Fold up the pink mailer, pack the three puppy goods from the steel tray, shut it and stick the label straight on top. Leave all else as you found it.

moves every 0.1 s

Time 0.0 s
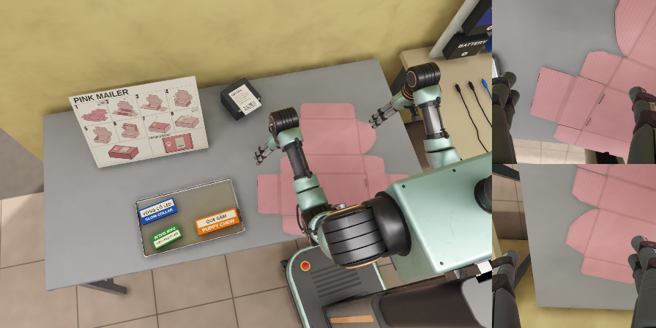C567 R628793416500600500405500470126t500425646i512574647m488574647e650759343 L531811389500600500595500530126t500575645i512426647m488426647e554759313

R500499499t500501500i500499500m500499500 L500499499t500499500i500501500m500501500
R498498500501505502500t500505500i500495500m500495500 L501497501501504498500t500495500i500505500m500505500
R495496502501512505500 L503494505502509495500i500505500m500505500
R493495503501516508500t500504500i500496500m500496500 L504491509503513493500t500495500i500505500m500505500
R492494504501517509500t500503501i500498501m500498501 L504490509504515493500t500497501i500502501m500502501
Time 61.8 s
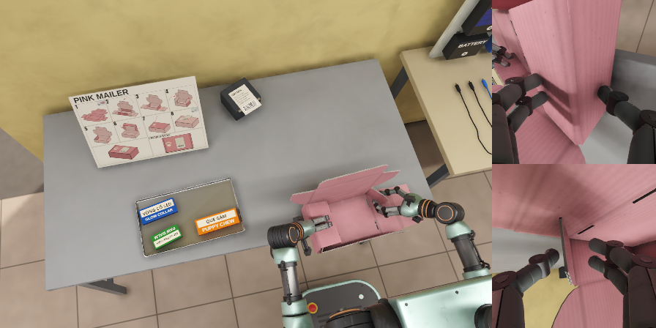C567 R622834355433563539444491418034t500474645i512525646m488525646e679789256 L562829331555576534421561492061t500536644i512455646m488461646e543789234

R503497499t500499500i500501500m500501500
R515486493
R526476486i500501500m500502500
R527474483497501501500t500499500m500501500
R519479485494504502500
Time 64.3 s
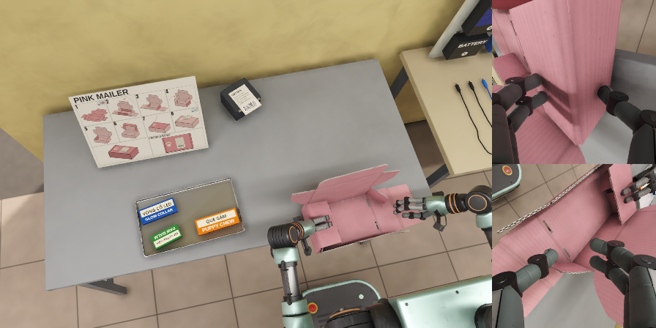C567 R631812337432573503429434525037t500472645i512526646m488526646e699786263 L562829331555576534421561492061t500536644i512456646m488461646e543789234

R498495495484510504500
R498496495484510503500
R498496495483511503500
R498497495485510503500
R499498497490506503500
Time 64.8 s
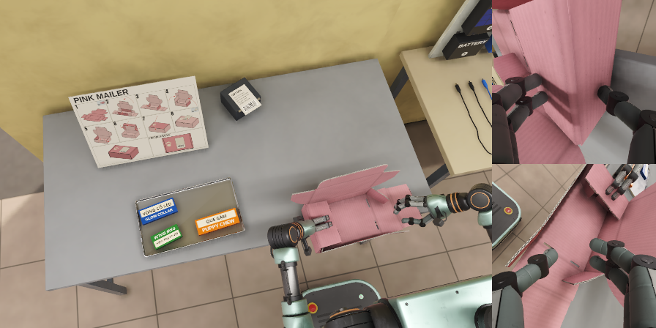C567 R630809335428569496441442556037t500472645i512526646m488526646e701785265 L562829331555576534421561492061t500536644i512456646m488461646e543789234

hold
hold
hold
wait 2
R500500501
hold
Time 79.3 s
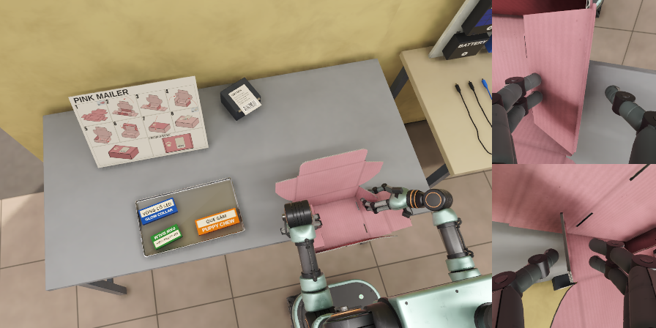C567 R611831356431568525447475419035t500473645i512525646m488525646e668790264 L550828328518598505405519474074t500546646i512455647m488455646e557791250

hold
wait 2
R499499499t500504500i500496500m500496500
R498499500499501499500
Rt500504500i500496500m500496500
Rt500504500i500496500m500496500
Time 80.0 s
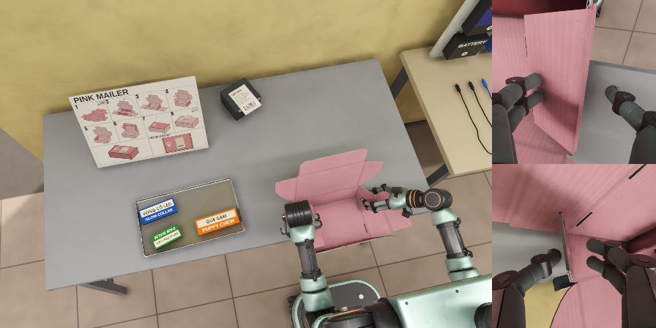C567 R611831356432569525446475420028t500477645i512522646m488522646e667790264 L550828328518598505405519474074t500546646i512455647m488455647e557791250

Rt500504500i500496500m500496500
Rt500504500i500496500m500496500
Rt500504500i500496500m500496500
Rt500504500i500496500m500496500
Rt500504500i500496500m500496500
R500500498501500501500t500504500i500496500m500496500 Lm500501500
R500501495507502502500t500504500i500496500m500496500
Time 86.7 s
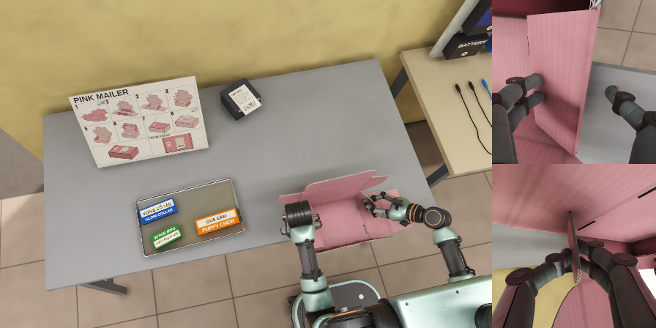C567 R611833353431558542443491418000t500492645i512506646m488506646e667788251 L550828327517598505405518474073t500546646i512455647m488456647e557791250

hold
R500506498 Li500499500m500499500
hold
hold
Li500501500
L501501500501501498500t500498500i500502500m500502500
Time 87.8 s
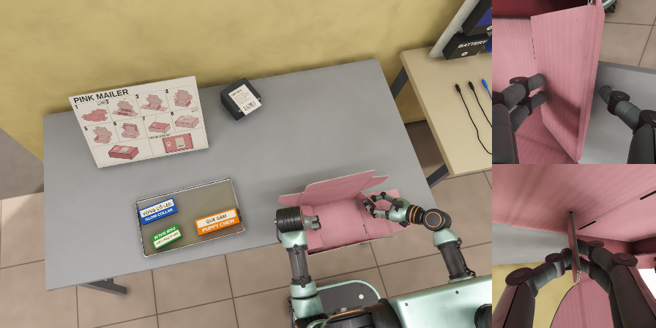C567 R611833353431557543443493418000t500492645i512506646m488506646e667788250 L552830328530595511407532479060t500538645i512460646m488461646e550791246

L500507499502501496500t500495499i500506500m500506500
L499507499t500497500
L499508498
L499509498499500501500
Ri500477488 L498510498498500501500
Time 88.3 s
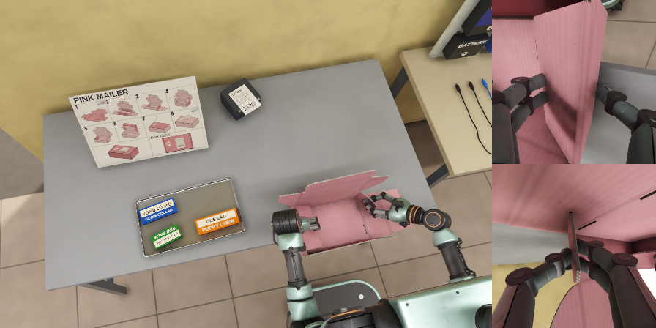C567 R611833353431557543443493418000t500492645i512506646m488506646e667788250 L552832328534593513409536480055t500534645i512462646m488463646e547790244

L497512498497500503500
L497513497496500505500
R500500501500500500500 L500499501500500499500
hold
hold
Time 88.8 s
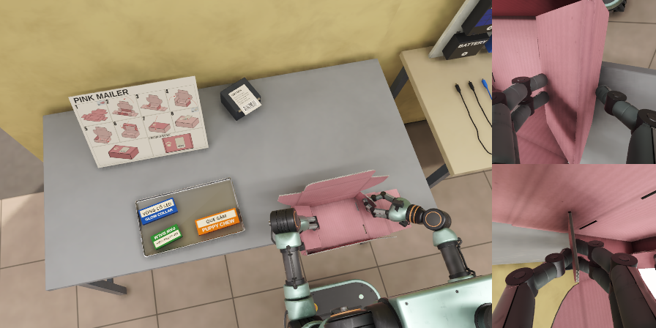C567 R611833353431557543443492418000t500492645i512505646m488506646e667788250 L552832328536593512409538480054t500534645i512463646m488463646e545790244

L500501499500500502500t500497500i500506500m500506500
Li500506500
hold
L499502499
L499503499t500499500i500504500m500503500
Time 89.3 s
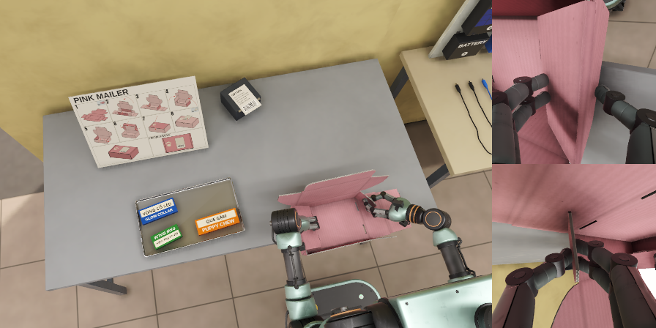C567 R611833353431557543443492418000t500492645i512505646m488506646e667788250 L552832328535593512409537480051t500533645i512464646m488465646e546790244

L499505499t500502500i500502500m500501500
L499506499t500503500i500501500
Rt500517492i500485493m500488495 L499507499t500503500m500501500
Rt500504499i500496499m500497499 Li500502501
Rt500499500i500501500m500501500 L500505499i500504501
Rt500498500i500502500m500502500 Lm500503501
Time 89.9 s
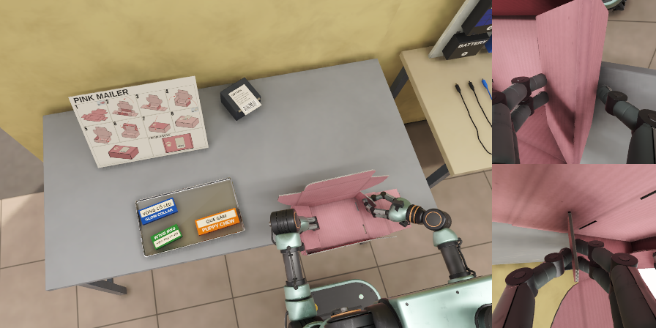C567 R611833353431557543443493418000t500490646i512506647m488507647e667788250 L552833328535593513409537481056t500536645i512462646m488463646e545790244

Rt500497499i500503499m500503499 Li500505501m500504501
Rt500495499i500507499m500505499 Li500506501
Rt500490500i500511500m500510500
Rt500489500 Li500507500m500505500
Rt500494501m500506501 Li500507500
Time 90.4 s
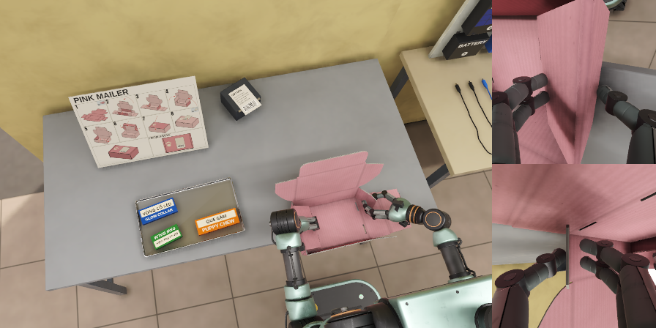C567 R611833353431557543443493418019t500481645i512516646m488516646e667788250 L552833328536593513409538481055t500536645i512463647m488463647e545790244

Rt500499500 Li500507500m500505500
Rt500496500i500507500m500507500 Li500507500
Rt500495500m500507500 Li500508499m500505500
hold
Rt500498500 Li500508500m500505500
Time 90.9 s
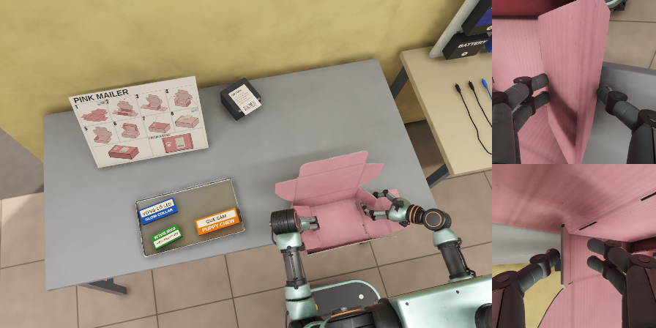C567 R612833353431557543443493418033t500474646i512524647m488524646e667788250 L552833329536593513409538481054t500536645i512464646m488465647e546790244

hold
Li500508500
R502497498t500499500i500502500m500502500 Lm500505500
R512489492
R521481486t500497500i500503500m500503500
R525479483
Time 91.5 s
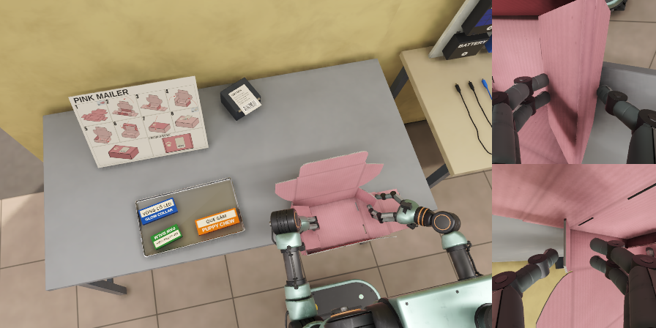C567 R618828349431558543443493418038t500472645i512527647m488527647e672787247 L552833329536593513409538481054t500536645i512464647m488465647e546790244

R523481485498501501500 Li500509499
R516489491493504505500
R510495497488506509500
R507498499486507510500
R507498500486507510500
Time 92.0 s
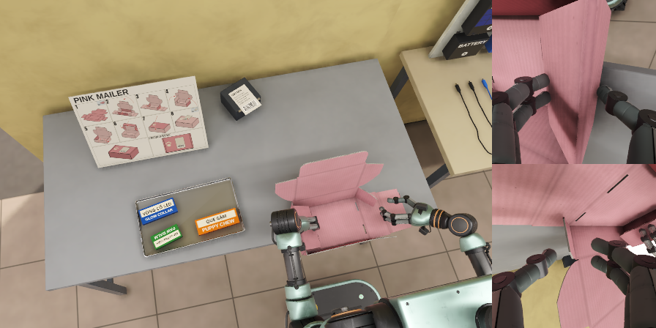C567 R625824346428556540438472427040t500471645i512528647m488528647e687785245 L552833329536593513409538481053t500536645i512465646m488465646e546790244

R507499499486508510500
R507499498486508510500 Li500509500
R507500498485508510500
R507499499485508510500
R507499499486507510500
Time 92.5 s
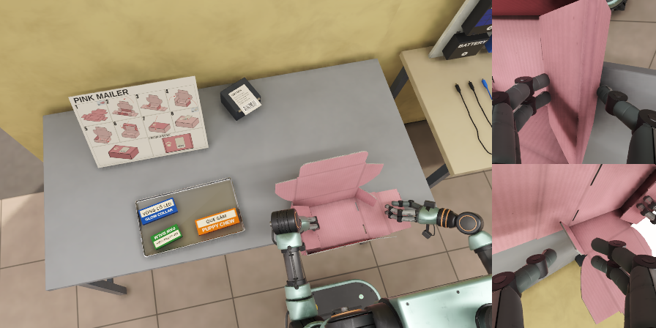C567 R629823345423552536437443447040t500471645i512528647m488528647e696784248 L552833329536593513409538481053t500536645i512465647m488465646e546790244

R507499498486507510500
R506500498486508510500
R506499498486508510500
R506499498485508510500
R506499498485507510500 Lm500503500
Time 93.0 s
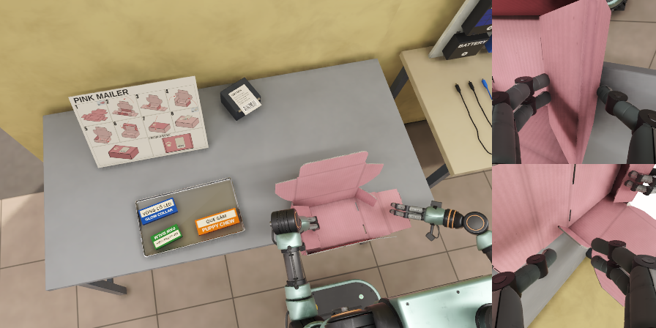C567 R633823344419547534444422474040t500471645i512528647m488528647e703781250 L552833329536593513409538481053t500536645i512465647m488466646e546790244

R505500498486507510500
R504500498488507508500
R502500499493504504500
hold
R499499500
hold
R499499499500500500500
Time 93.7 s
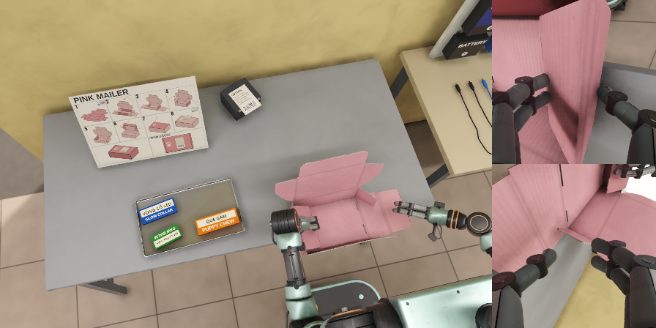C567 R634823344417544534450414490040t500471645i512528647m488528647e707780250 L552833329536593513409537481053t500536645i512465647m488465646e546790244

hold
R501499499496502503500
R503500499490505507500
R505500498487507509500
R505499498486508510500 Lm500502501
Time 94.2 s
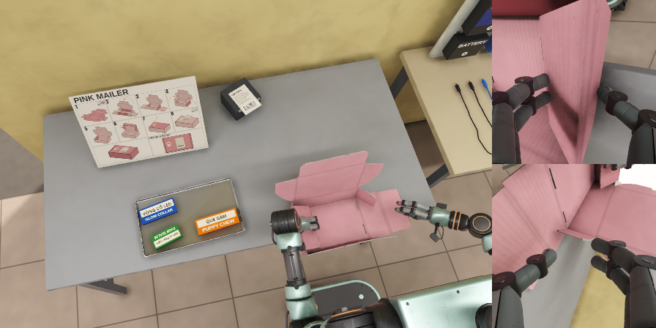C567 R636823343415540534459409505040t500471645i512528647m488528647e709779250 L552833329536593513409537481053t500536645i512465647m488465646e546790244

R504499497485508510500 Li500508499
R504500497485508510500
R503500497486508510500
R503500497486508510500 Lm500503500
R502500497486507510500 Li500509499
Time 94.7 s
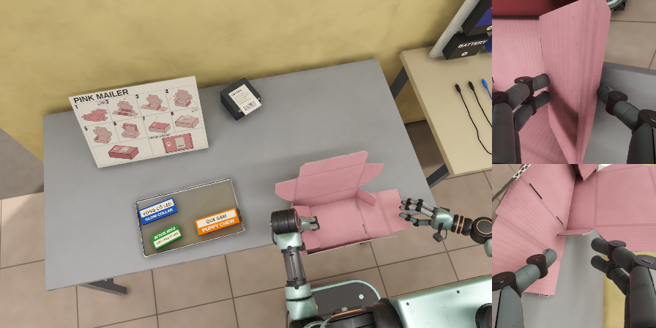C567 R638823342413534537479409535040t500471645i512528647m488528647e711777249 L552833329536593513409537481054t500536645i512465646m488465647e546790244

R501501497486507510500
R500502497485508510500
R500502497486508510500 Lm500503499
R500503496486508510500
R500503496486507510500
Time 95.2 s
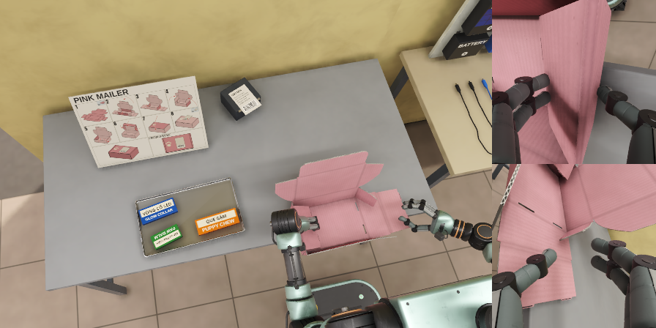C567 R639824340413528541502419559040t500471645i512528647m488528647e710777246 L552833329535593513409537481054t500536645i512465646m488465646e546790244

R500503496485507510500
R500503496486508509500
R500504496486508510500
R500504496485508510500 Li500508500
R500504497485508510500
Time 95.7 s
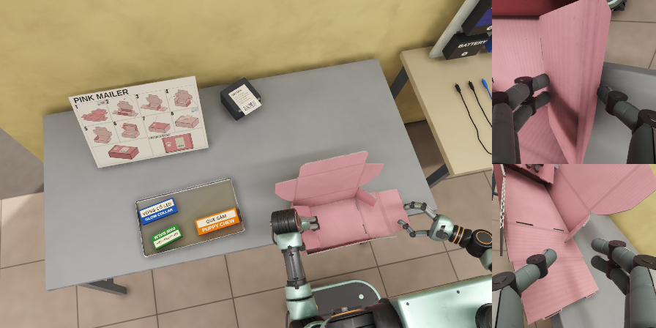C567 R640826339415523546525440576040t500471645i512528647m488528647e708777243 L552833329535593513409537481054t500536645i512465646m488465646e546790244

R500504497486508510500 Lm500503500
R499504496486507510500
R500504496485507510500
R500504496485508510500
R500505496486508509500
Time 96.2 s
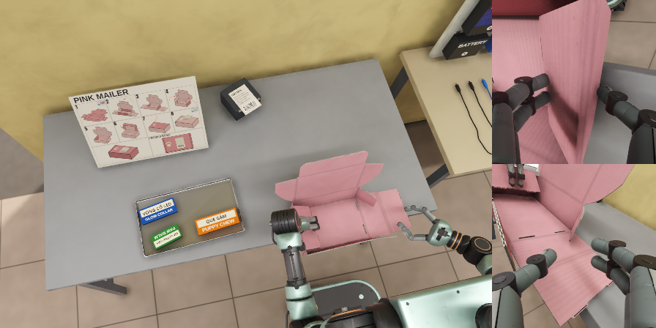C567 R640829337417521552545467583040t500471645i512528647m488528647e705777240 L552833329535593512409537481054t500536645i512465646m488465646e546790244

R500505496486508509500 Li500509500
R500504497486507510500 Lm500503501
R499504497486507510500
R499505497486508510500
R500504497490506507500
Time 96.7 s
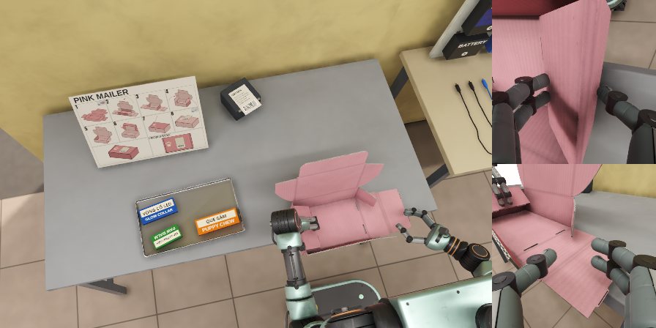C567 R640831335421520558559498580040t500471645i512528647m488528647e702777236 L552833329536593513409537481054t500536645i512465647m488465647e546790244

Lm500503500
R499499500499500500500
hold
Lm500504499
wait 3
R498500500
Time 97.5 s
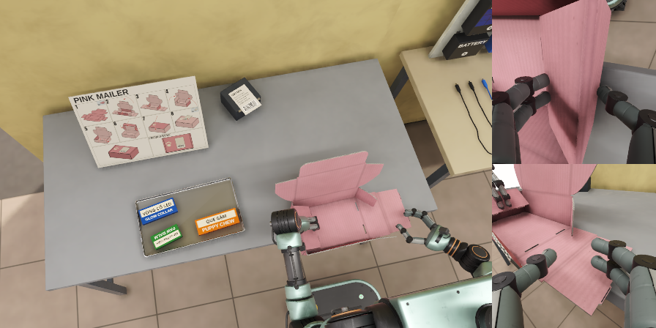C567 R640832335422521558560500580040t500471645i512528647m488528647e702777236 L552833329536593513409537481054t500536645i512465647m488465647e546790244

hold
Lm500503500
R499499500
hold
Rt500499500i500501500m500501500 Li500509499
Rt500485502i500515502m500515502
Rt500459499i500542499m500537500
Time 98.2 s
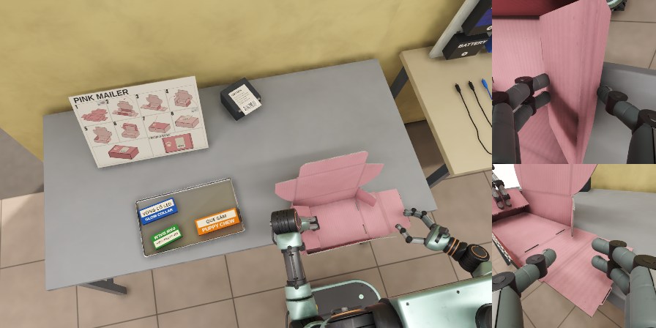C567 R640832335422521558560500580046t500468646i512531647m488531647e701777236 L552833329536593513409537481054t500536645i512465646m488465647e546790244

Rt500440488i500563488m500556492
Rt500443478i500552485m500555484
Ri500535483m500541481
Rt500481487i500518488m500523486
Rt500488489m500510492 Lt500500501i500507500
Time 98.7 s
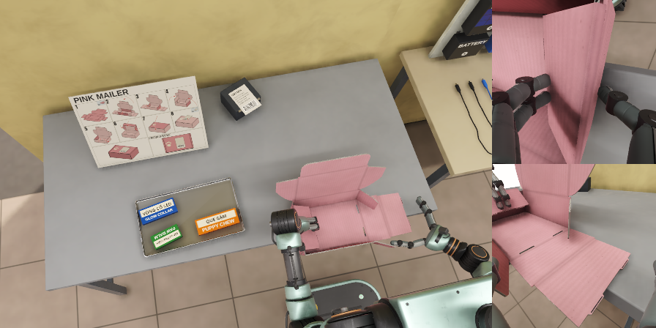C567 R640831335422521558560500580126t500405632i512598632m488599632e701777236 L552833328535593512409537481053t500536645i512466646m488465647e546790244

R499500500t500489489i500505496
Rt500493491 Lt500499501
R502500500t500492491 Li500506501
R515500500500502500500 L499505500t500498500i500505501
R526500498500504500500 L499507500
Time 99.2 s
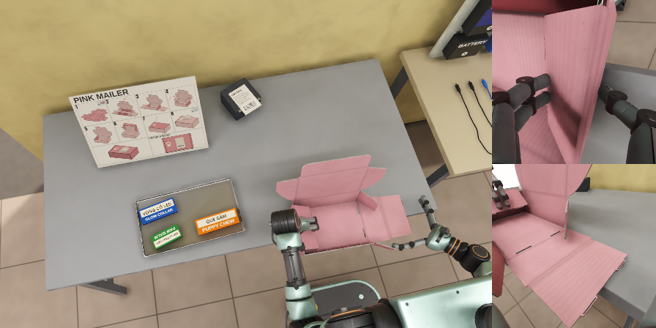C567 R642832336422521559561500579126t500400626i512602629m488600630e704776236 L552833328535593512409537481053t500537646i512466646m488465647e546790244

R525500493500505500500 L499508500
R517501487500505500500t500494495 L499509499i500505500
R509501480500504500500t500497498 Lt500498499m500502500
R501501478500504500500t500498499 Li500505500
R488502486500504500500t500499499
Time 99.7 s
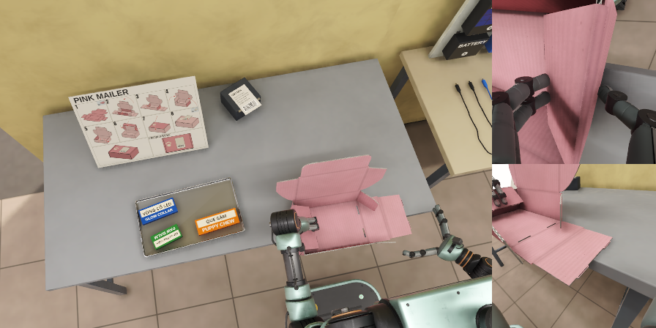C567 R651832328427521565567500575126t500399626i512602629m488600630e709770230 L552834328536593513409538481054t500536645i512465646m488465646e545790244

R477504495500503500500 Li500505501
R470504502
R469504506
R470504511
R473504514500497500500
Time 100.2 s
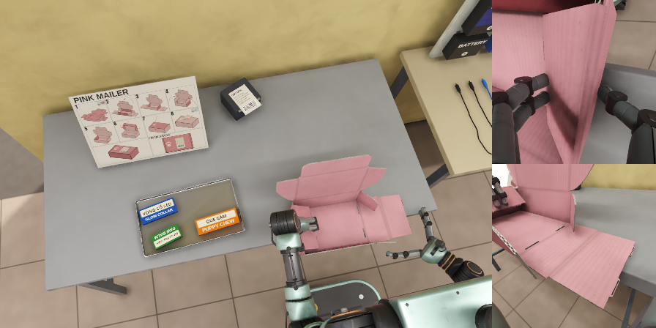C567 R637834329429521567569500573126t500399626i512602629m488600630e693775227 L552834328536593513409538481054t500536645i512464647m488464646e545790244

R474503515500494500500 Lm500504500
R476502514499490500500
R477502512499486500500
R480501511500484500500
R482501510500482499500 Li500507500m500505501
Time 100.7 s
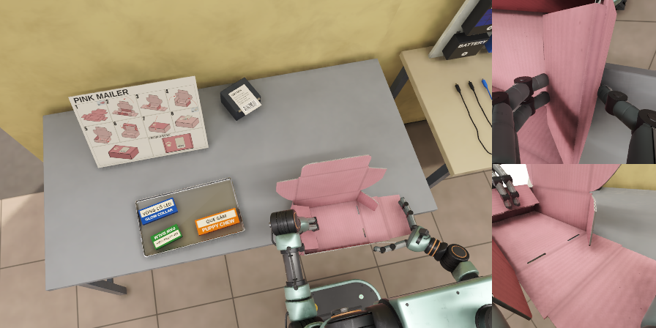C567 R624835335417520553554500584126t500399626i512602629m488600630e687783238 L552834328536593513409538481054t500536645i512464647m488464646e545790244

R483501510500480499500
R483501508500479500500 Lt500499501
R483500507499480500500
R483500505499480500500t500499499 Li500507500
R484500504500482500500
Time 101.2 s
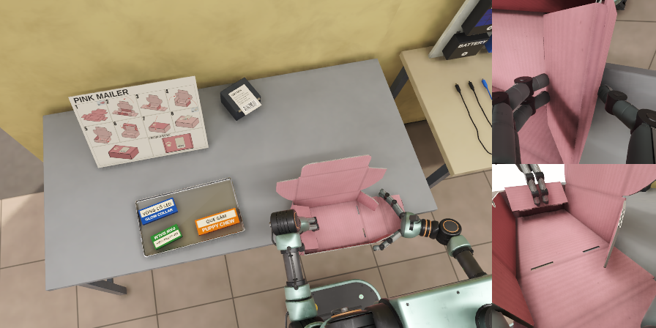C567 R615836338404520521521501598126t500399626i512602629m488600630e685788256 L552834328536593513409538481055t500536646i512464647m488464647e545790244

R489500503500488500500t500498499
R496500501
Lt500498499m500506500
Li500507500
hold
